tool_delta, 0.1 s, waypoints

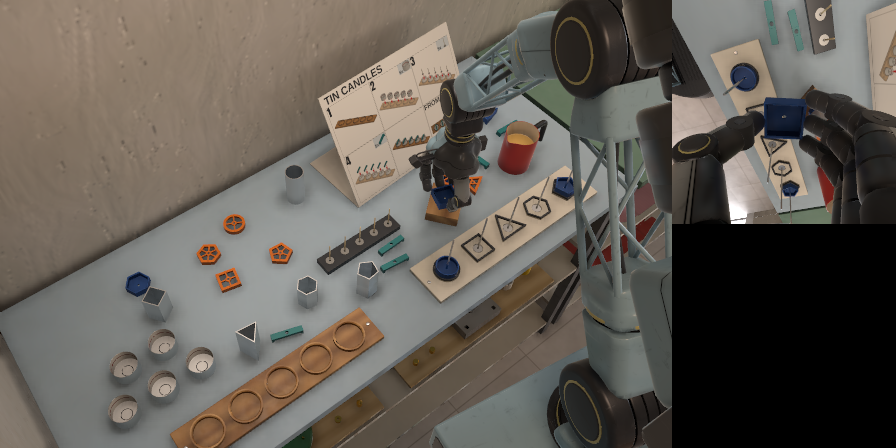R 243 1153 909, 0 100 0, -31 0 95, 44, tips 0 -34 176, 30 32 178, 0 33 178, -30 31 178. Base. Camera 1349, 0 81 58, 100 0 0

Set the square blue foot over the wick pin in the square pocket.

R427465486501499468486t500502499i500499500m500496499r500500500
